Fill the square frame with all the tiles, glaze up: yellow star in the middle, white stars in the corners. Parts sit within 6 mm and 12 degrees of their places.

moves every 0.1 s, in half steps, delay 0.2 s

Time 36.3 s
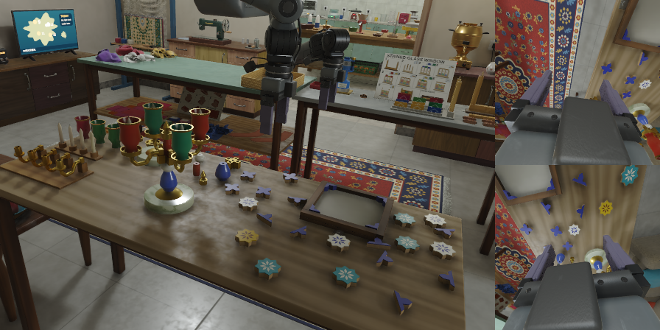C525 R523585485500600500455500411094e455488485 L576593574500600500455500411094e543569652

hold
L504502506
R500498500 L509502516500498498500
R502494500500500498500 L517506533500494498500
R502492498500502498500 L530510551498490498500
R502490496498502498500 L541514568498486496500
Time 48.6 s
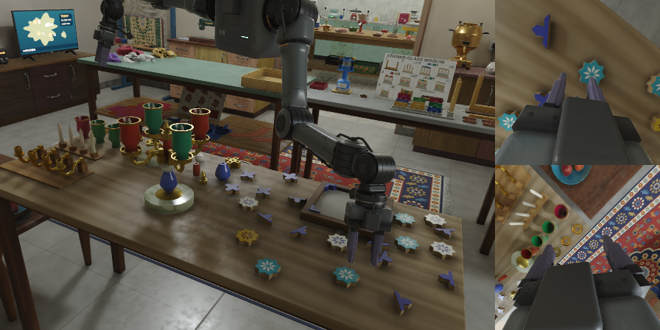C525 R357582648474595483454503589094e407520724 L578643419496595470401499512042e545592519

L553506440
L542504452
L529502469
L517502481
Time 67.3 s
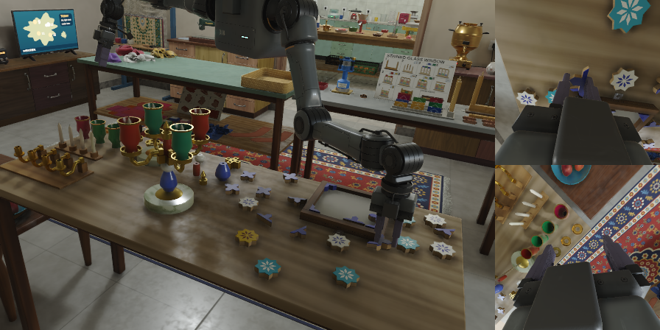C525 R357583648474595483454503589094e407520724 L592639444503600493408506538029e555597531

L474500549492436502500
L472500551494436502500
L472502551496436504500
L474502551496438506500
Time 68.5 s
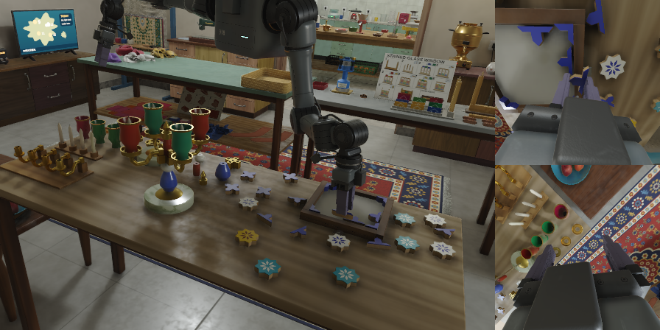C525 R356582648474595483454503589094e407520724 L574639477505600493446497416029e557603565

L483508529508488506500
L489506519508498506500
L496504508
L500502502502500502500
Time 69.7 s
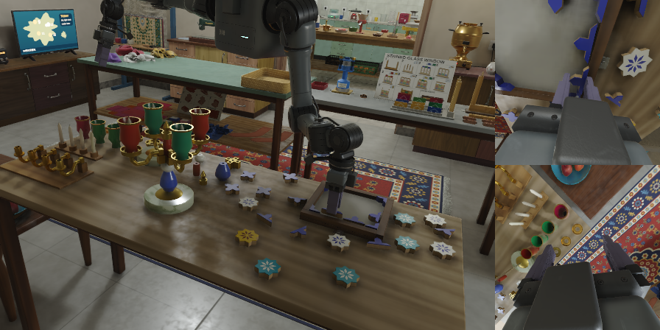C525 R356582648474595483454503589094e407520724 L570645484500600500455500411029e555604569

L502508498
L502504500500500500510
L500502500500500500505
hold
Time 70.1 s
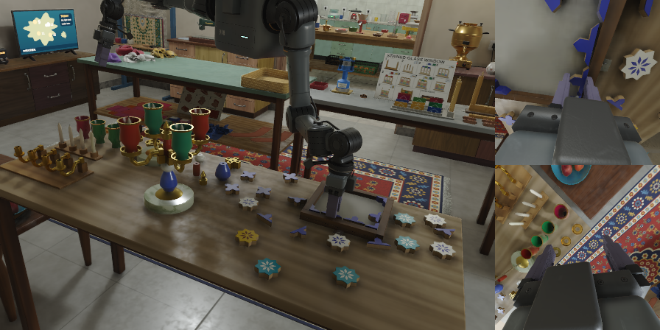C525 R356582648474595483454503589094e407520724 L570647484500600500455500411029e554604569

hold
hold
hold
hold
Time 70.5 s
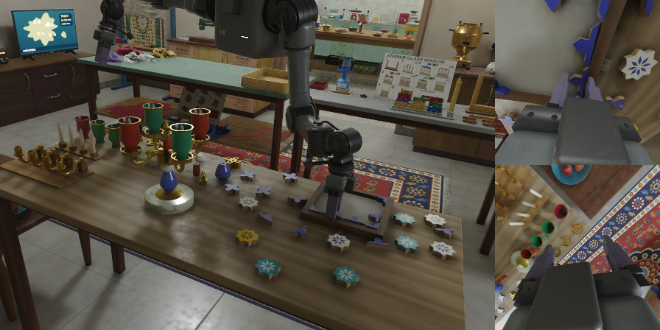C525 R357583648474595483454503589094e407520724 L570647484500600500455500411034e554604569

hold
L500490498
L494480492
L477478471496498498500
L458484448494498496534
L441492431498498498500
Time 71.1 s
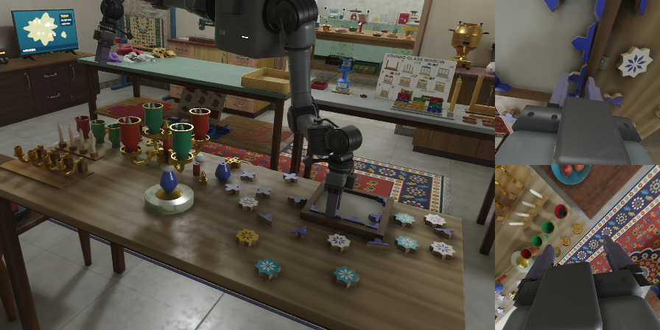C525 R357583648474595483454503589094e407520724 L568644481501600499456499410034e556604567

L430496421502496502500
L428498417502494502500
L428498419502494502500
L426500419502494502500
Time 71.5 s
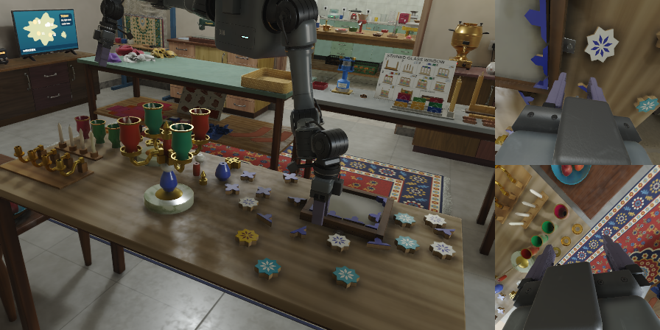C525 R357583648474595483454503589094e407520724 L554643464501600499458500409057e555603551

L426500417500496502500
L428498417498496502500
L430500419498496500500
L433502423498496500500
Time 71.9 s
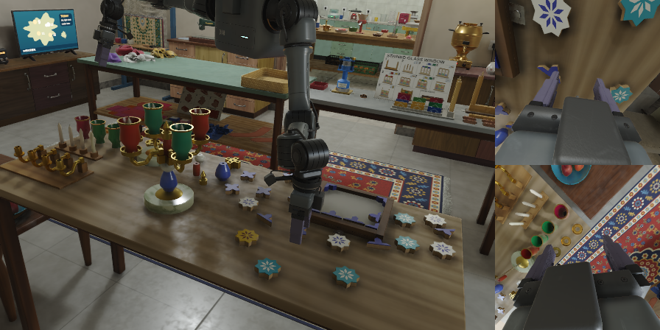C525 R356582648474595483454503589094e407520724 L538643446500600501462500407068e546599532

L437502431498496500500
L450508444500496500500
L462514458
L477514475
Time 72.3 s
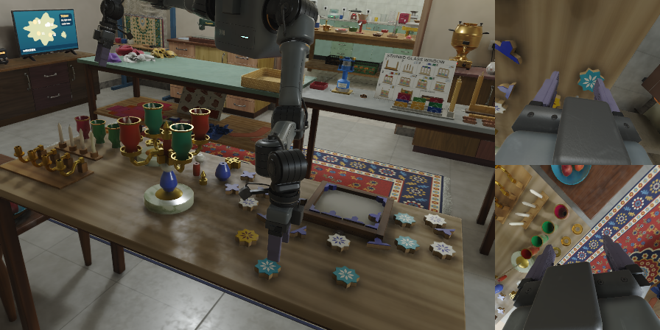C525 R356582648474595483454503589094e407520724 L524644431501600501465501406068e535591518

L487512487
L496510494
hold
hold
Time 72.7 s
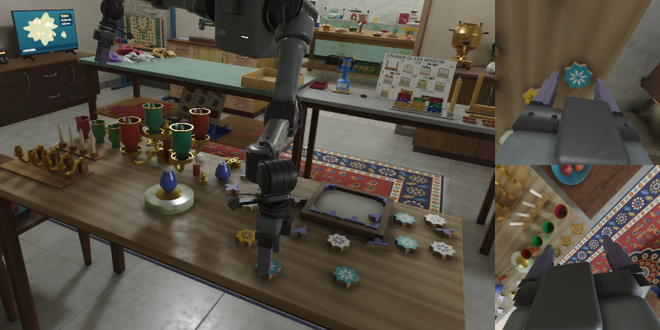C525 R357583648474595483454503589094e407520724 L521646427500600500465501406068e530588514

hold
L500510502
L500518502
L500518500
L500514500498500500484
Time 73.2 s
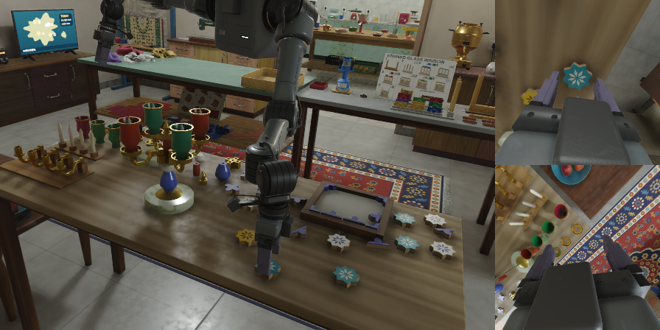C525 R357583648474595483454503589094e407520724 L521648427500600500465500406068e530588514

L500508500
hold
hold
hold
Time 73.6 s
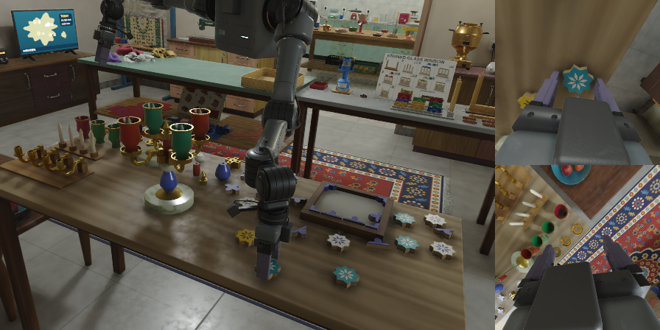C525 R356582648474595483454503589094e407520724 L521650427500600500465500406059e529588514

hold
L500498500500500500495
L500488500
L502476500
L510458506
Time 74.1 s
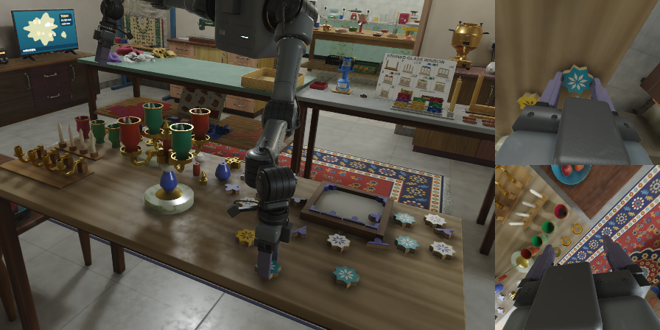C525 R356582648474595483454503589094e407520724 L521650427500600500465500406056e530588515

L525446517
L554460542502496500500
L579480565502492500500
L593494578502490500500
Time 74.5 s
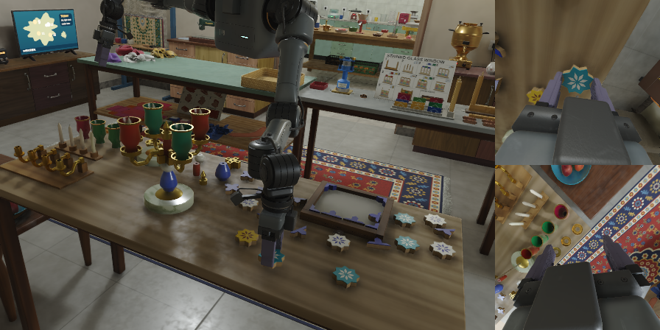C525 R356582648474595483454503589094e407520724 L525641430500600499466499406056e537592519

L598500580500488500500
L600502580500488500500
L600502580502488500500
L600502580502488500500
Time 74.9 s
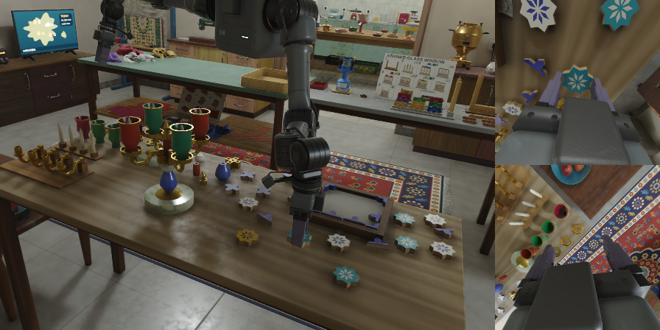C525 R357582648474595483454503589094e407520724 L545639446500600499473499404056e552599535

L599500578500488500500
L599500578498488496500
L601502578496488494500
L599502576496490492500
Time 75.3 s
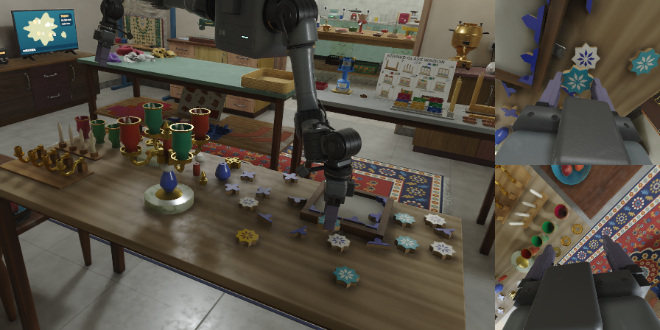C525 R357582648474595483454503589094e407520724 L567639464500600499482499402056e560602551

L593500572498490492500
L585500564498490494500
L572502555500492496500
L554506546502496502500
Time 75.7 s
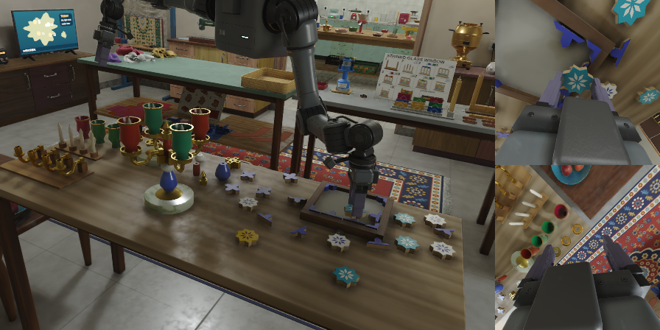C525 R357582648474595483454503589094e407520724 L588639480505600496490496401056e562602565

L542508536504498506500
L525510523506500508500
L513508513506500508500
L504504504
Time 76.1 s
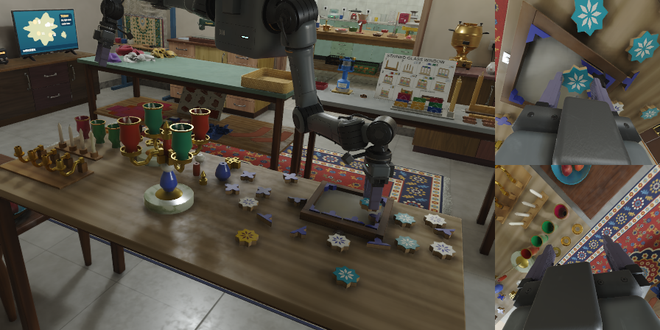C525 R356582648474595483454503589094e407520724 L600641490503600498493498400056e560603567

hold
R500500500
L500500500
hold
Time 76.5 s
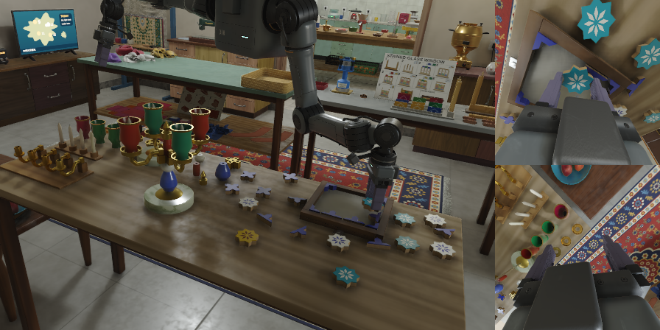C525 R357583648474595483454503589094e407520724 L601641491500600500493500400056e560603566

hold
L498502502500502500500
L496506502
L498508502500502500500
L500508500
L500508500
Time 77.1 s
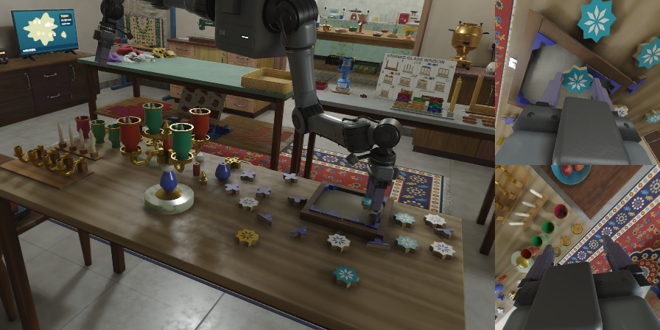C525 R357583648474595483454503589094e407520724 L600642491500600500492500400056e559603566

L500510500
L500510500
L500510498
L502508498500498500500
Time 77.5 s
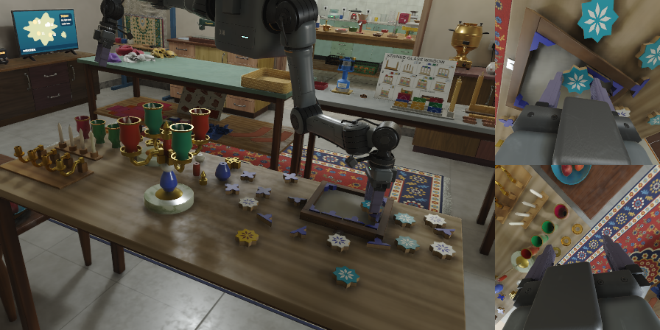C525 R357583648474595483454503589094e407520724 L600645491500600500491500400056e558603566

L502506498
L502504498500498500510
L500500500500500500505
L500500500
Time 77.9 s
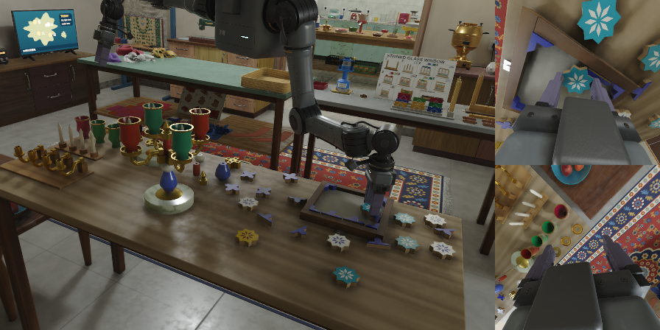C525 R357583648474595483454503589094e407520724 L600646491500600500492500400056e557603565

hold
hold
hold
hold
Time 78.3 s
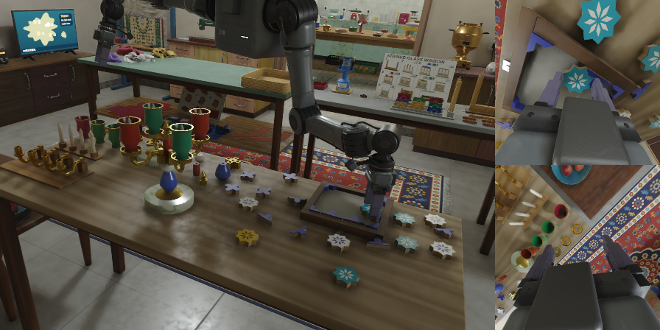C525 R357583648474595483454503589094e407520724 L600646491500600500492500400061e557603565

hold
L502490498
L508482492500502500500
L527482471498512496500
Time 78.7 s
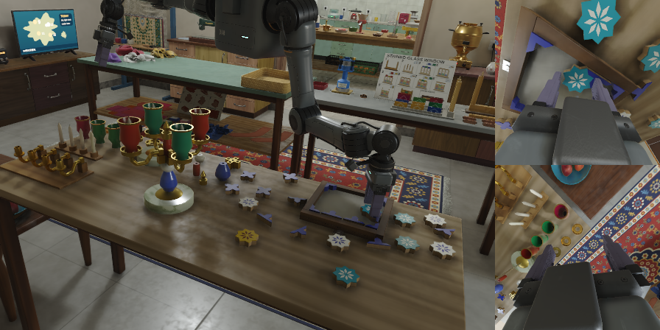C525 R356583648474595483454503589094e407520724 L600646491500600500492500400061e558603565

L548488450498522492507
L567492427498538490500
L578496412498552490500
L582498406498556490500
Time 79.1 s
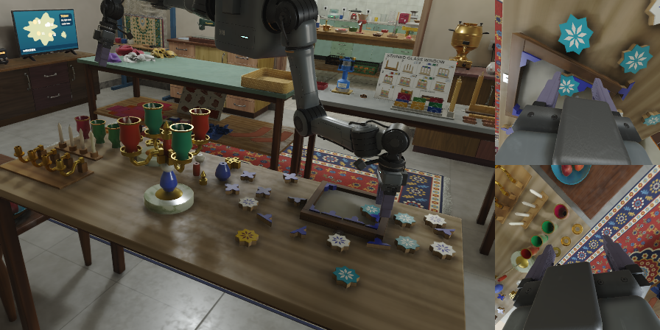C525 R356582648474595483454503589094e407520724 L610643481505600498475500403061e562602555

L582498408498556490500
L573500419500552496500
L561504431504544502500
L548510446506530506500
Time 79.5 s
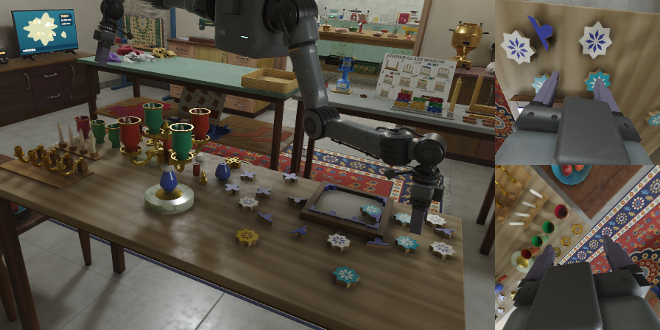C525 R357582648474595483454503589094e407520724 L628643461508600495438501422068e567594533

L536514460506518508500
L521514477504508508500
L509512488504502506500
L502508496502500504500
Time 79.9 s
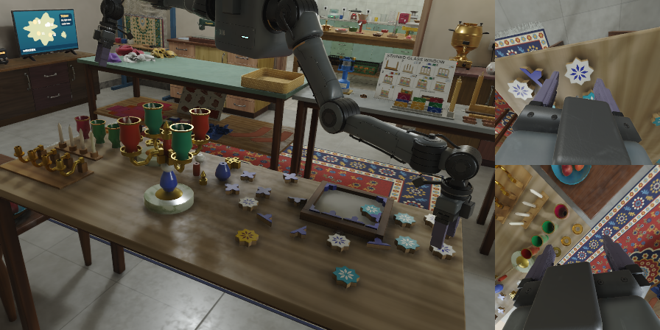C525 R357583648474595483454503589094e407520724 L636645452502600499426500433068e575584520

hold
hold
L500510502
L500520500
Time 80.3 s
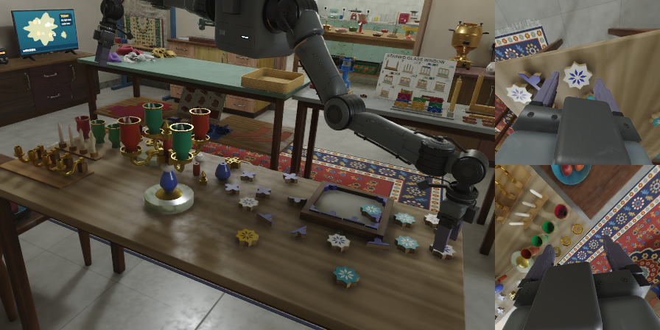C525 R357583648474595483454503589094e407520724 L636646451500600500426500433068e576582518

L500520500
L500514500500500500484
L500508500
hold
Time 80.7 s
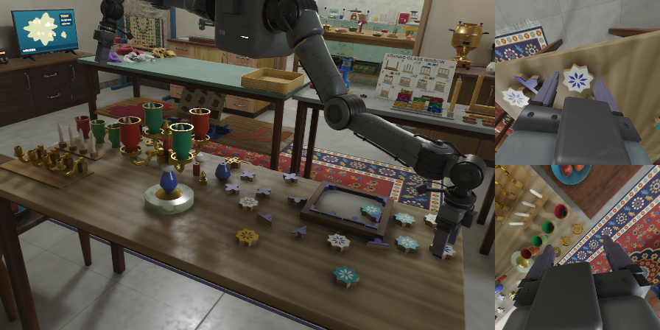C525 R357583648474595483454503589094e407520724 L636650451500600500426500433068e577581518

hold
hold
hold
L500500500500500500495e506502508
Le511504514
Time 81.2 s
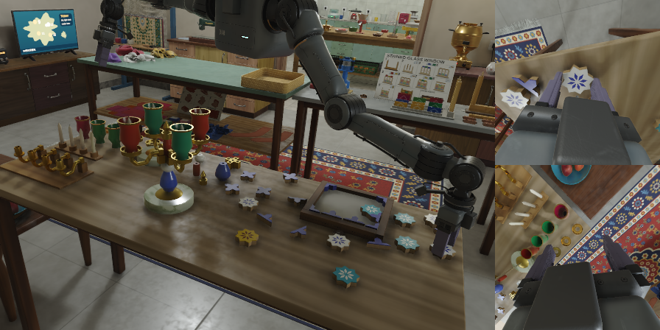C525 R357583648474595483454503589094e407520724 L636651451500600500426500433057e577581518

hold
Le510502508
hold
L502496500e512496505
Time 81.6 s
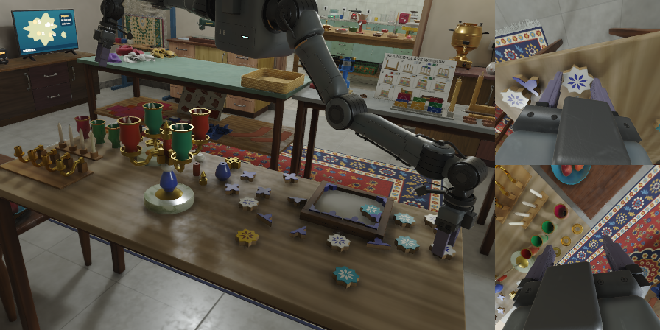C525 R356583648474595483454503589094e407520724 L636651451500600500426500433057e579582520

L500486500e508498506
L498470502
L486452507498500496500
L465446520496502492500
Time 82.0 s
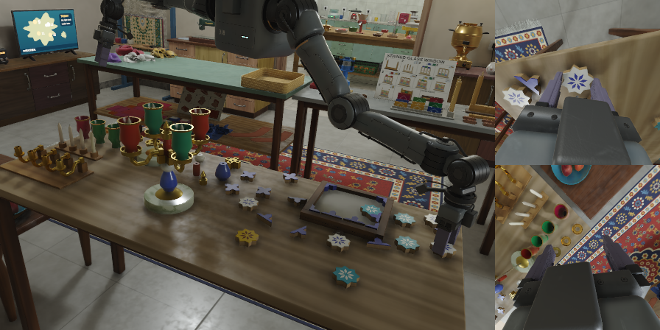C525 R357583648474595483454503589094e407520724 L636647451500600500426500433057e579582521

L432466541494502492500
L404488558494502494500
L393500563494502494500
L395500561496502496500
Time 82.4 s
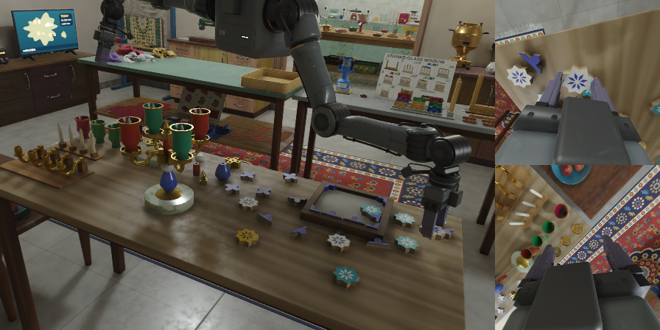C525 R357583648474595483454503589094e407520724 L623639459506600495425501434057e565595533

L404500556502502502500
L418504548504500506500
L436508537506500508500
L451510530508500510500
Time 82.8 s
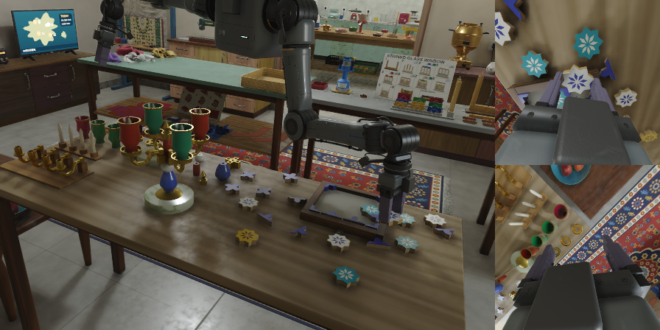C525 R356582648474595483454503589094e407520724 L602639472506600494425501434057e549603548

L467510517508500508500
L482508509506500506500
L492504504
L498500502500500502500
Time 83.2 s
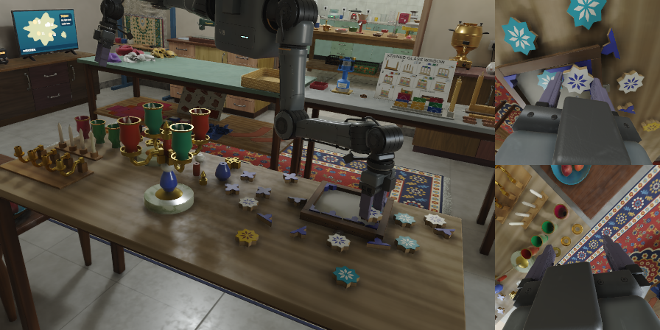C525 R357583648474595483454503589094e407520724 L594641477501600500425501434057e544604550

hold
hold
L500502500500502500500
L500502502
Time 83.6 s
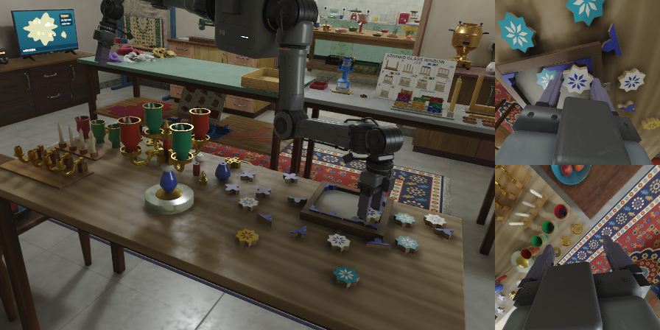C525 R357583648474595483454503589094e407520724 L593641477500600500425500434057e544604550

L500504502500502500500
L500506500500502500500
L500508500
L500508500
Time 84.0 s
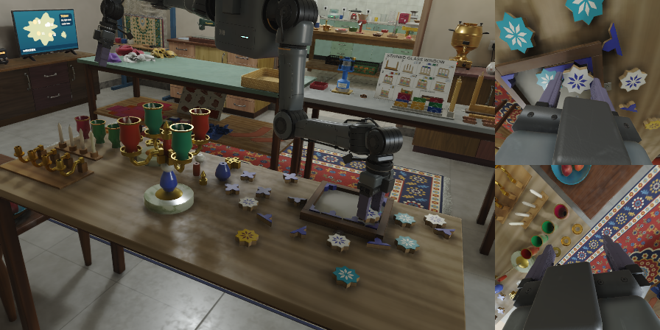C525 R357583648474595483454503589094e407520724 L593643477500600500424500436057e543604550

L500510500
L500510500
L502508498
L502508498500498500500
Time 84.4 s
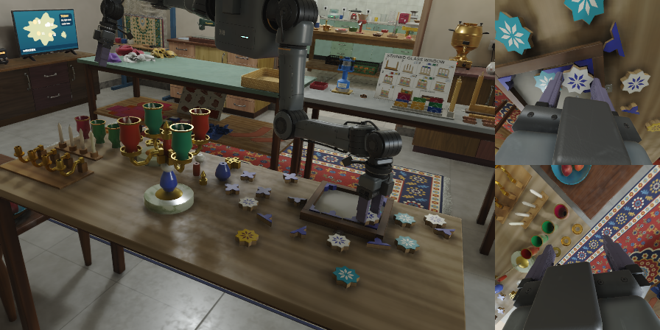C525 R357583648474595483454503589094e407520724 L593645477500600500423500436057e544604551

L500506498
L500504498500498500510
L500502500500498500505
L500500500
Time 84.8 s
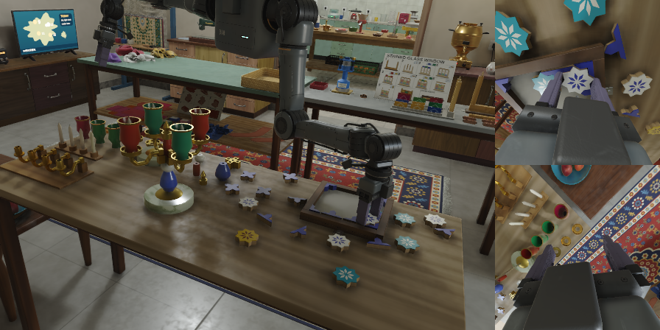C525 R357583648474595483454503589094e407520724 L593646477500600500424500435057e544604551

hold
hold
hold
hold
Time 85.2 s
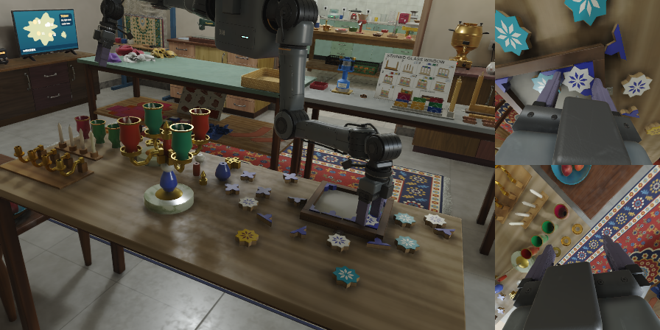C525 R357583648474595483454503589094e407520724 L593646477500600500425500434062e544604551

hold
L498490498
L496482490
L484482465496506498500
L471488439492512496507
L461494422494518498500
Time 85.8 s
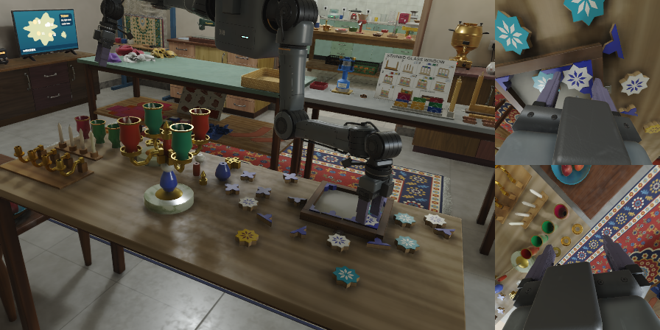C525 R357583648474595483454503589094e407520724 L593644475500600500424500435062e544604549

L454498410498524500500
L452498404502528500500
L452498404504528502500
L452500406504526502500
